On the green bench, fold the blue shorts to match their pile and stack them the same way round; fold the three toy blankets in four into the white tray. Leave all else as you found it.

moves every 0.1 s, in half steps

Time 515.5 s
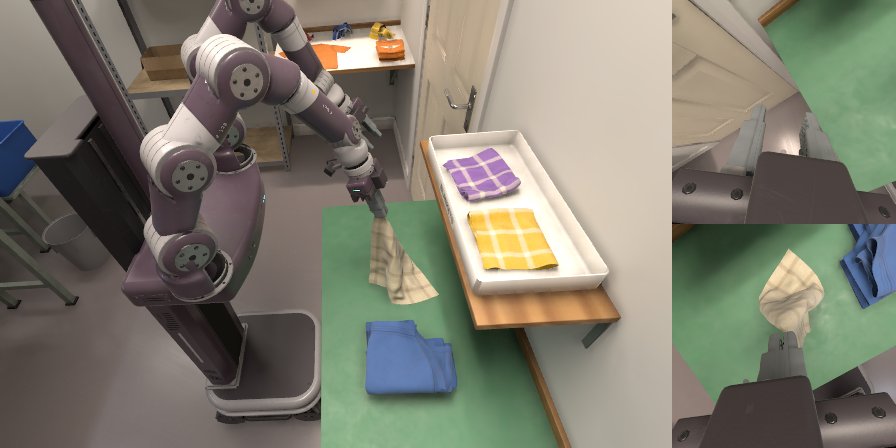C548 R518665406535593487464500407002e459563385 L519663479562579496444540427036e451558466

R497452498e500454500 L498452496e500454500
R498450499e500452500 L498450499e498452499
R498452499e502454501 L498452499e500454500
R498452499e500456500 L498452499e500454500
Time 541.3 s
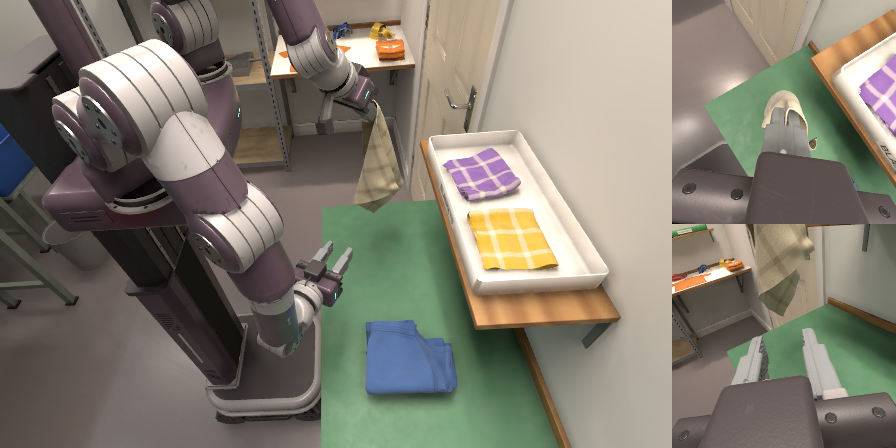C548 R493658375545513588589500454036e466582324 L513608425541578547575500434002e459505421

hold
hold
hold
hold
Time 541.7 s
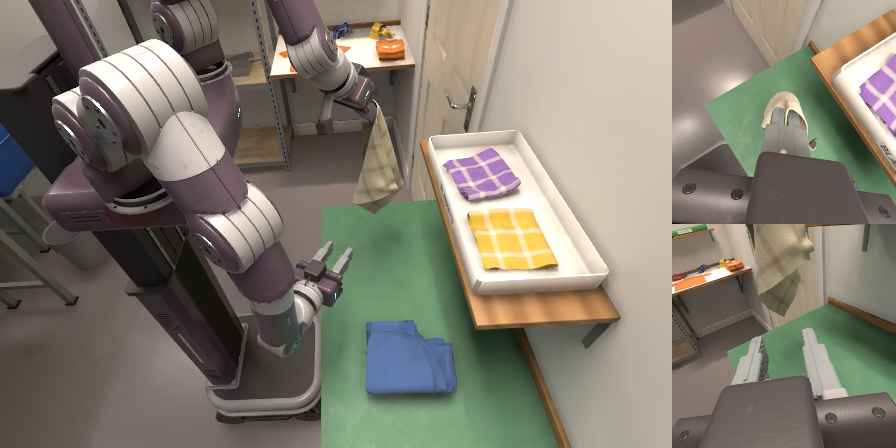C548 R493658375545513588589500454036e466582324 L513608425541578547575500434002e459505421

hold
hold
hold
hold
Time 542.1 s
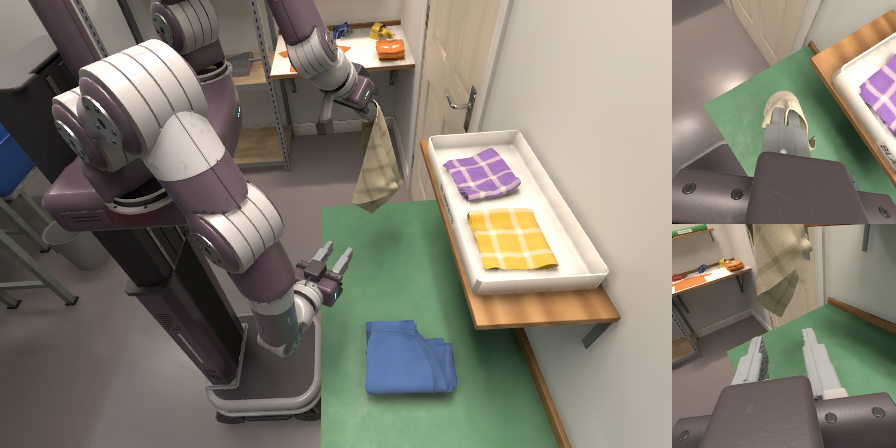C548 R493658375545513588589500454036e466582324 L513608425541578547575500434002e459505421

hold
R498498503 L500500504500512500500
R499496506499500502500 L501500505500524500500
R498496508499498502500 L501500505500530500500
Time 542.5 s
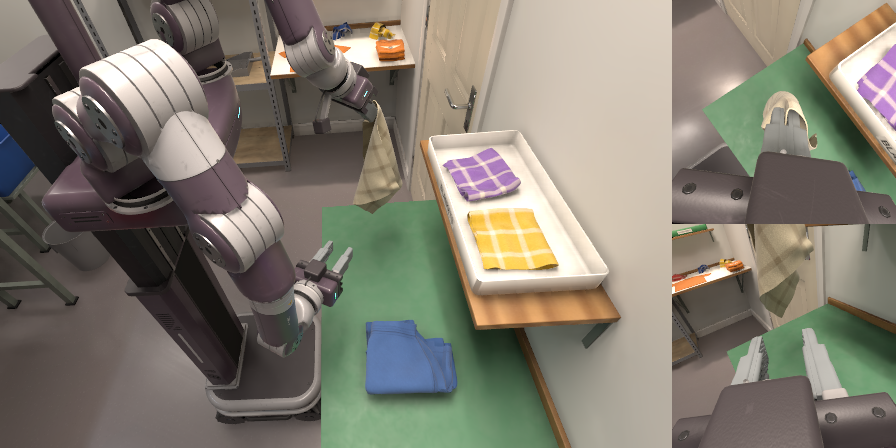C548 R493658376545513588589500454036e466581324 L513608425544578545571500430002e458504422

R498496508 L501498505499530497500
R499496509 L501498505499530497500
R499496509499500502500 L500500504500530500500
R498496511499498502500 L501500503500530500500
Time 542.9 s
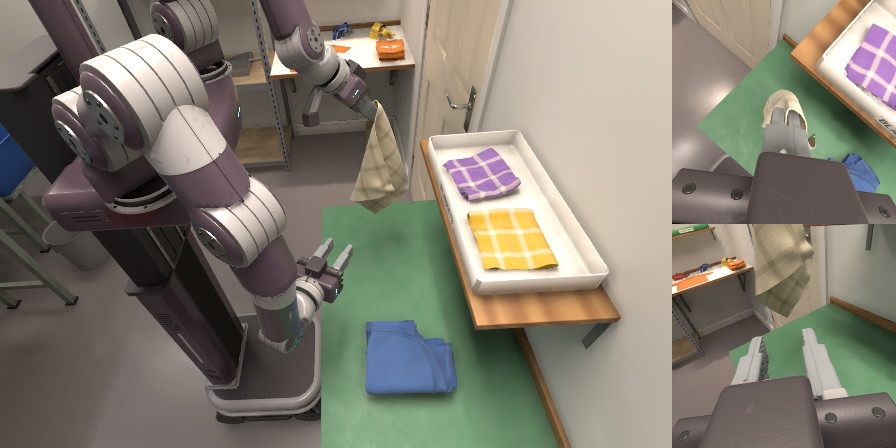C548 R494658377544515589589501455036e467580325 L514609425554578533552500415002e456503426

R498496511 L502500504500530500500
R499494513 L502500504500530500500
R499494513497500501500 L501500505500530500500
R499494513497498501500 L500500504500530500500
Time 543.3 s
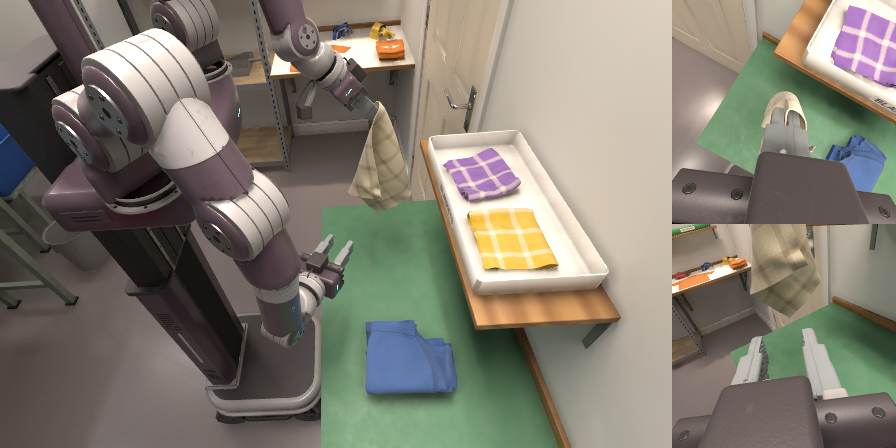C548 R494657379543516589590501456036e468579327 L515609426559578521533500405002e454502431

R499494513 L500500504500530500500
R499494513499498502500 L500498504500530500500
R499494513 L500498504500530500500
R498496515499498502500 L500500504498530499500
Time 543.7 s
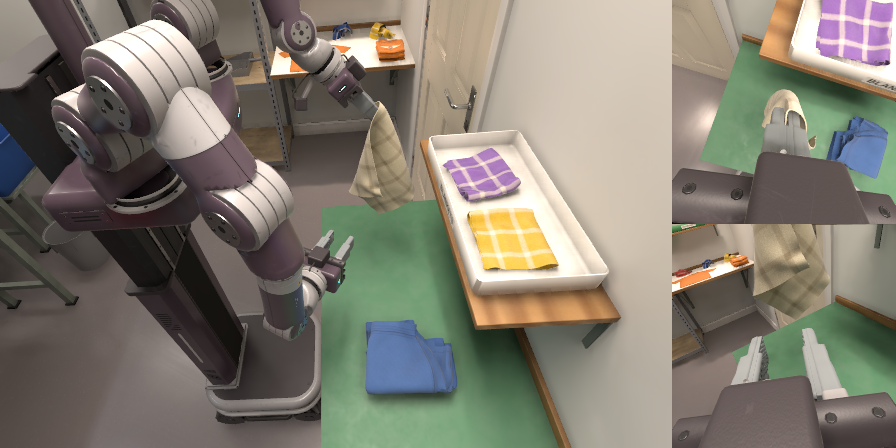C548 R494656382542517589590502457036e470578329 L516609426562578507512500401002e452502436

R499494518499496502500 L502500504499530497500
R499492521 L502498504501530498500
R499492521497498501500 L501498505500530500500
R499494521496498502500 L501500505500530500500e493504524
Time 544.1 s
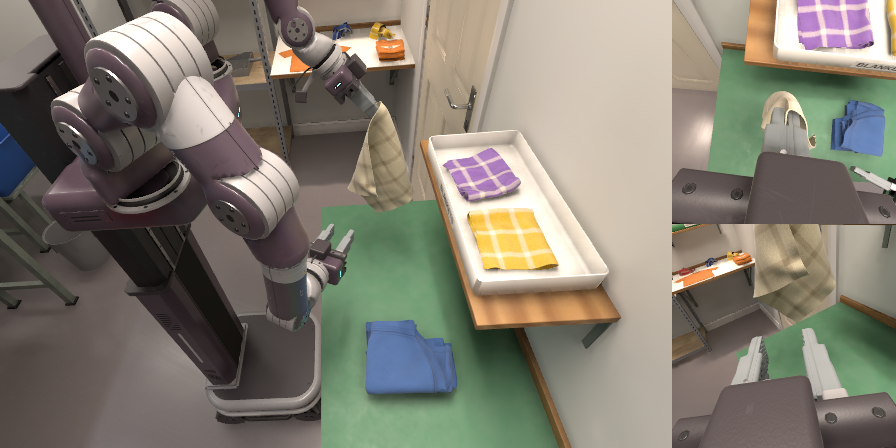C548 R494655385540518590591503459036e471576332 L517610427563578493490500400002e450503442

R499492521498496503500 L501500505500530500500e505502519
R501490522 L502500504501530498500
R500492523499498502500 L503500502501530498500
R499492525499498502500 L502500501500530500500
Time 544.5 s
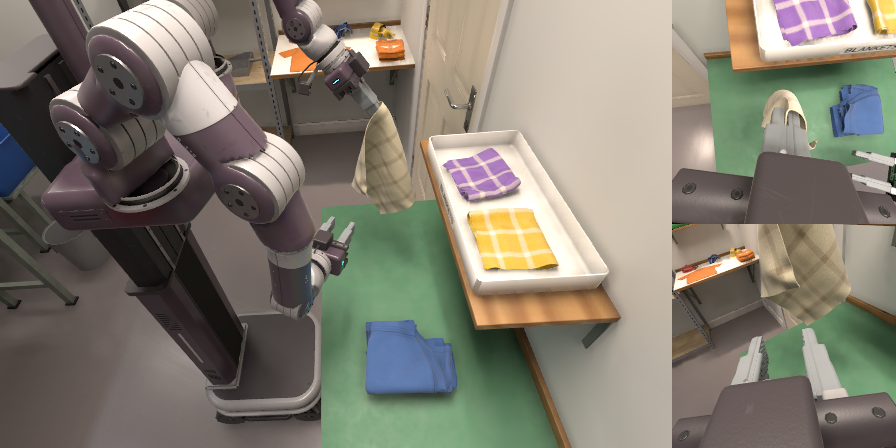C548 R495654390538520590592504461036e473573336 L518610427560578481470500405002e451504446

R499490525499496502500 L501500503500532500500
R500490523498496503500 L498502503500532500500
R500490523 L501500503501532498500
R500492523498496503500 L501500503501530498500
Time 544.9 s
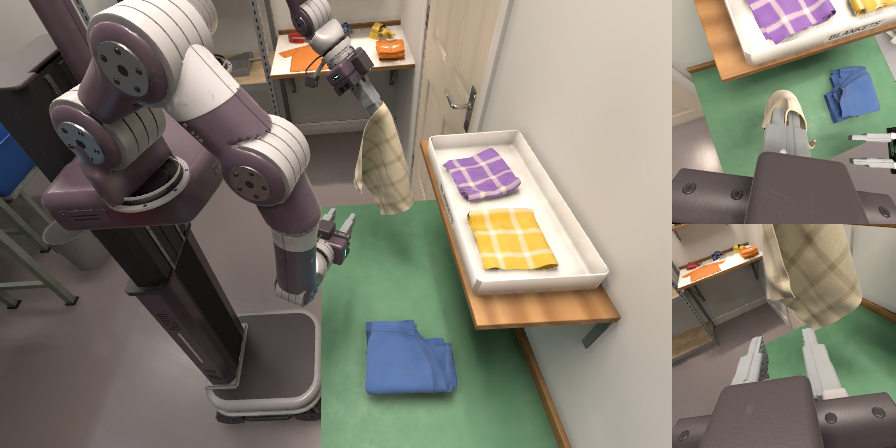C548 R495652395535522591593505463036e475570341 L518611428554578468450500414002e456503449

R501490526496496502500 L501500503500530500500
R501490526496496502500 L500500500500530500500
R500490528498496503500 L501502503500532500500
R500490528498496503500 L501502503501530498500
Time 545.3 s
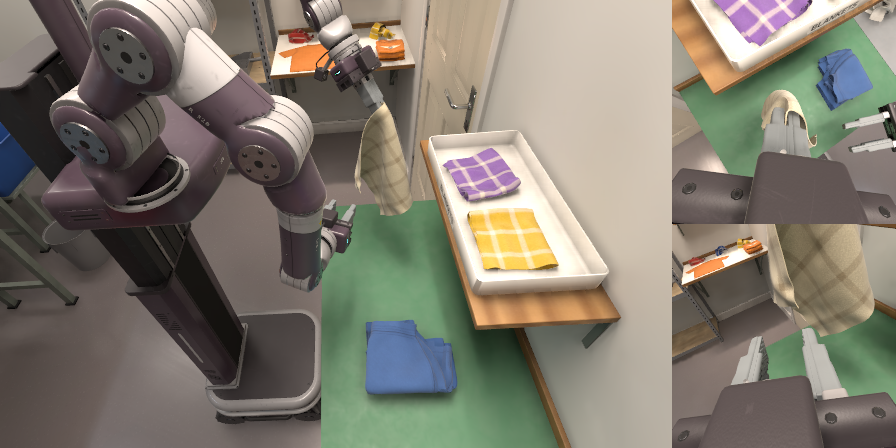C548 R496651400532525591594507466036e477567346 L519611428546578457432499427002e462503453

R500490528498496503500 L501500503501530498500
R500490528499496502500 L502500501500530500500
R502488529499496502500 L501500503500530500500
R503488530498496503500 L502500501500530500500
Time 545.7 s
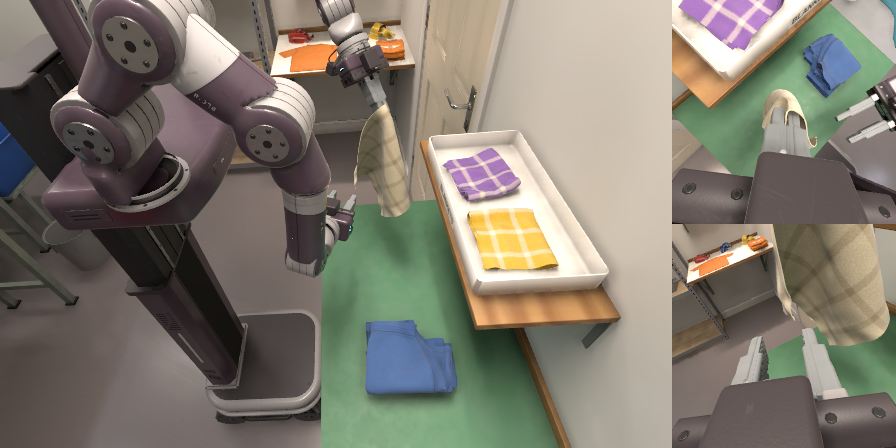C548 R496649405529527592594508468036e478564352 L519611428537578449420499441002e467505456

R502488532498496503500 L501500503500530500500
R501488531498496503500 L501500503500530500500
R499488530498496503500 L501500503501528498500
R498492520 L502500501501518498500
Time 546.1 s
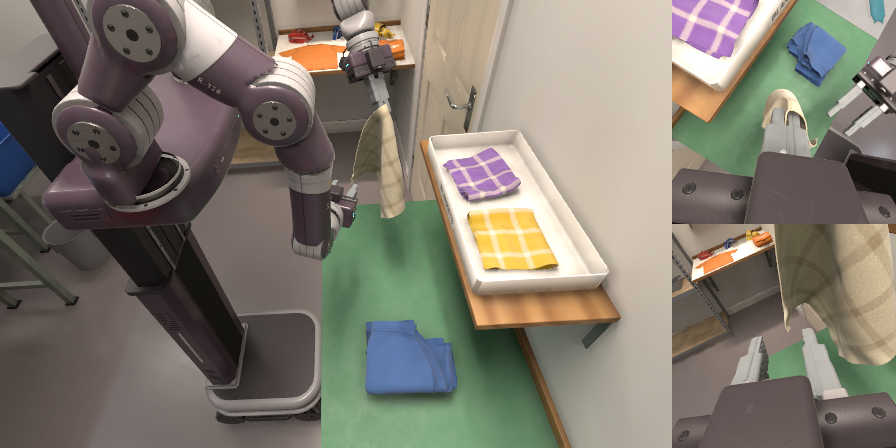C548 R497647413525530592595510471036e479561358 L520612429524578442408500462002e472507459

hold
L497498498
hold
hold
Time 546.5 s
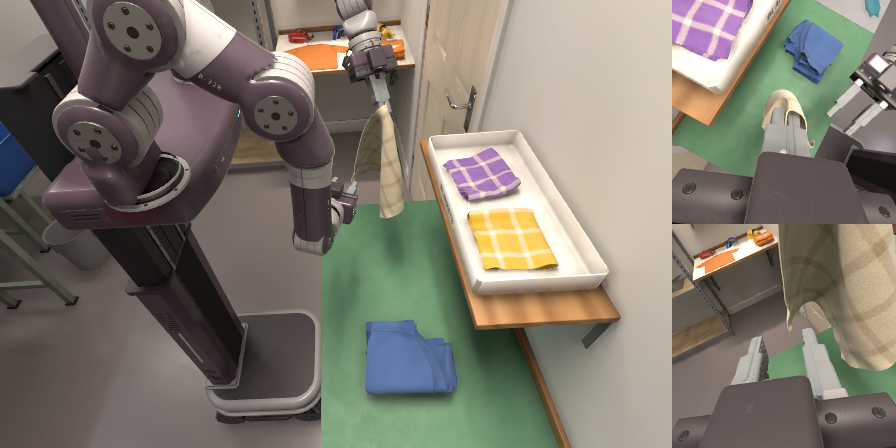C548 R497646414525530592595511471036e479560359 L520612429523578441407500464002e472507459

hold
R498500499 L498498499
R499500497
L497498498
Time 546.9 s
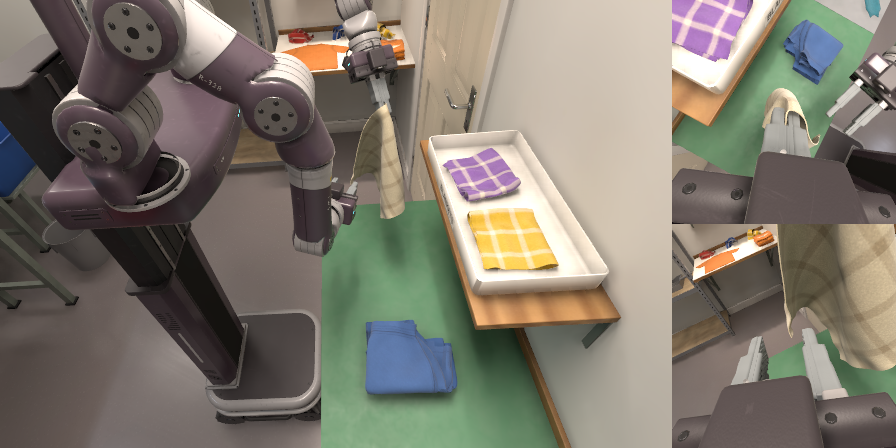C548 R497646413525530592595511471036e479561359 L520612429523578441407500464002e472507459

L497498498
hold
hold
hold
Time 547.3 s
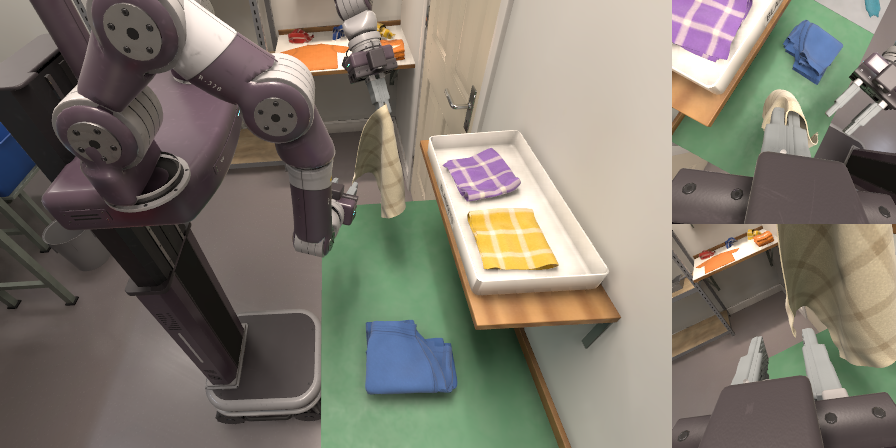C548 R497646413525530592595511471036e479561359 L520612429523578441407500464002e472507459

hold
hold
hold
hold
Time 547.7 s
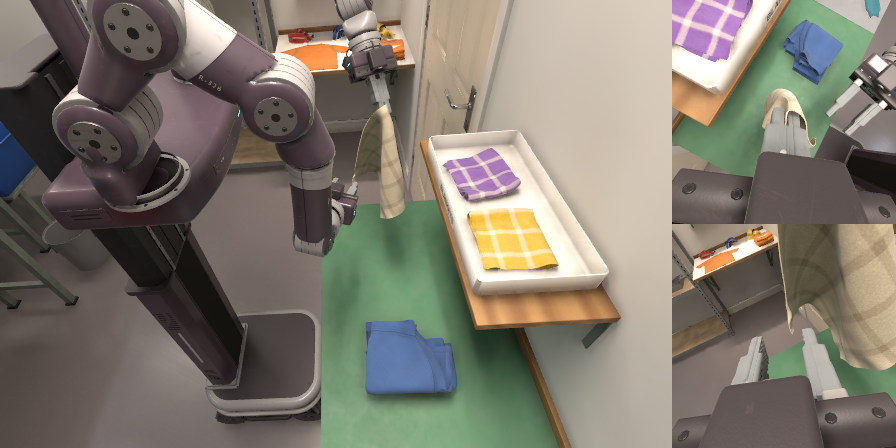C548 R497646413525530592595511471036e479561359 L520612429523578441407500464002e472507459

hold
hold
hold
hold
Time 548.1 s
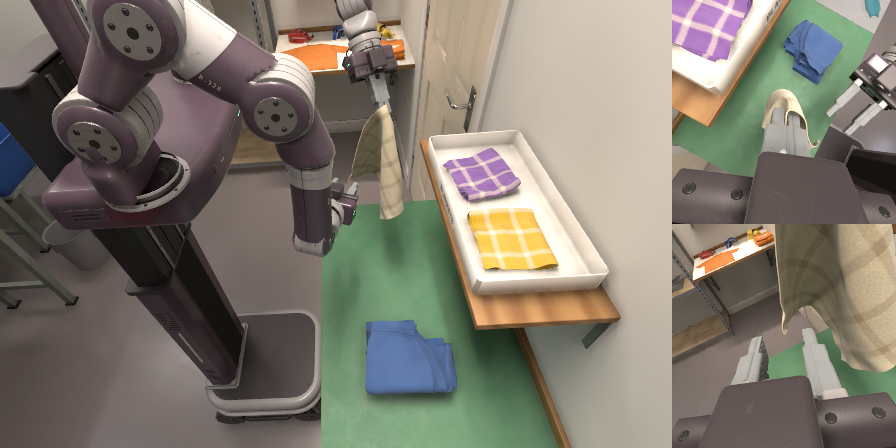C548 R497646413525530592595511471036e479561359 L520612429523578441407500464002e472507459

hold
hold
hold
hold
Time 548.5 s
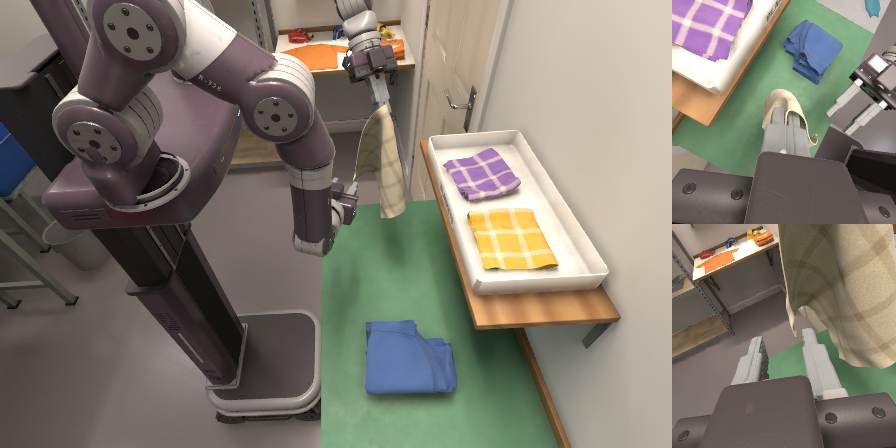C548 R497646413525530592595511471036e479561359 L520612429523578441407500464002e472507459

hold
hold
hold
hold
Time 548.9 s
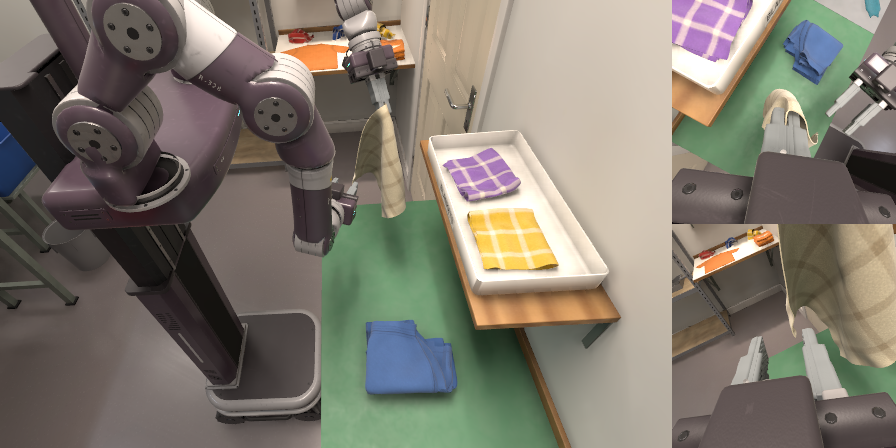C548 R497646413525530592595511471036e479561359 L520612429523578441407500464002e472507459

hold
hold
hold
hold
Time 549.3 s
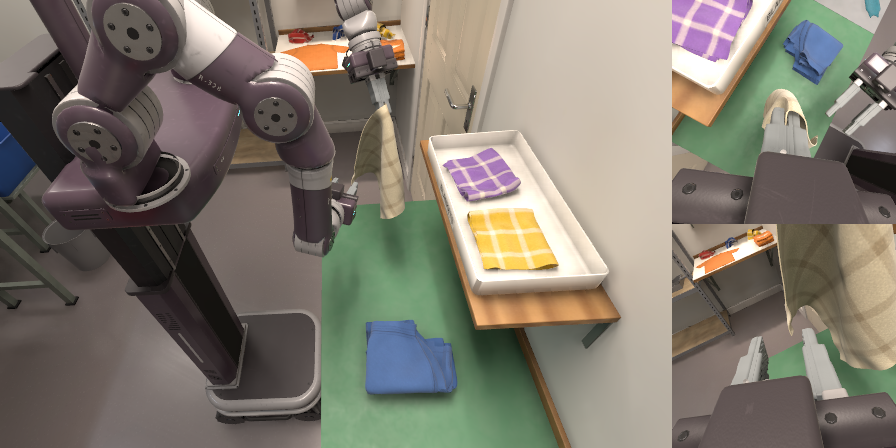C548 R497646413525530592595511471036e479561359 L520612429523578441407500464002e472507459

hold
hold
hold
hold
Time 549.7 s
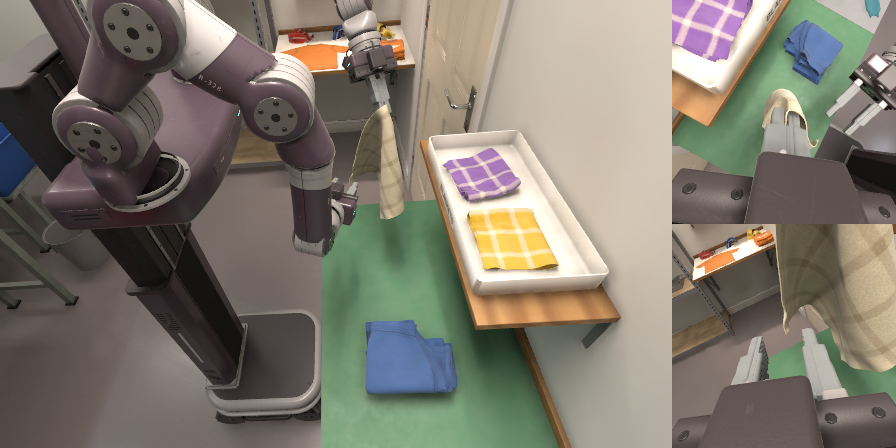C548 R497646413525530592595511471036e479561359 L520612429523578441407500464002e472507459

R501502514
R506508529500500500497
R509510536
R510510534
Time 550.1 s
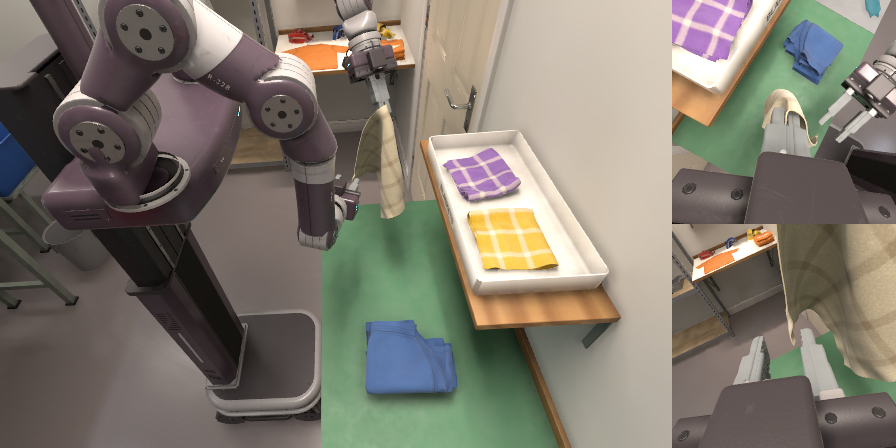C548 R499648419525530592595511471033e479562363 L520612429523578441407500464002e472507459

R510510534
R507512535500500500497
R508510533
R508510530
